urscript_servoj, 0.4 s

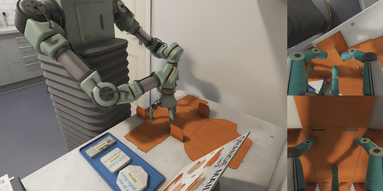R joints 43 -3 -63 78 82 -125 -30, 437 73 17, 0 1 -100, -75 67 1, 113, tips 0 -65 147, 57 32 146, -54 31 146. L joints 26 43 -39 119 103 -125 -6, 370 223 65, -3 -16 -99, 21 97 -16, 40, tips 0 25 131, 25 -15 133, -26 -15 133. Torso joints 396. Base. Camera 721 -561 538, -47 73 -49, 84 54 -1
servoj([0.7552, -0.0512, -1.1033, 1.3671, 1.4245, -2.1862, -0.5240]) # right
rq_move(52) # right
set_thumb([0.000, -0.065, 0.147]) # right
set_index([0.057, 0.032, 0.146]) # right
set_middle([-0.054, 0.031, 0.146]) # right
servoj([0.4538, 0.7542, -0.6834, 2.0854, 1.7916, -2.1810, -0.1103]) # left
rq_move(184) # left
set_thumb([0.000, 0.025, 0.131]) # left
set_index([0.025, -0.015, 0.133]) # left
set_middle([-0.026, -0.015, 0.133]) # left
set_torso([0.396])
set_base([0.000, 0.000, 0.0000])

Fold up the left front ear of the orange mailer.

servoj([0.7411, -0.0467, -1.1090, 1.3648, 1.3979, -2.1666, -0.5341]) # right
rq_move(50) # right
set_thumb([0.000, -0.066, 0.147]) # right
set_index([0.057, 0.033, 0.147]) # right
set_middle([-0.056, 0.033, 0.147]) # right
servoj([0.3333, 0.6360, -0.6165, 2.0175, 1.6760, -2.0908, -0.2438]) # left
rq_move(173) # left
set_thumb([0.000, 0.034, 0.135]) # left
set_index([0.026, -0.015, 0.133]) # left
set_base([0.000, 0.000, 0.0004])
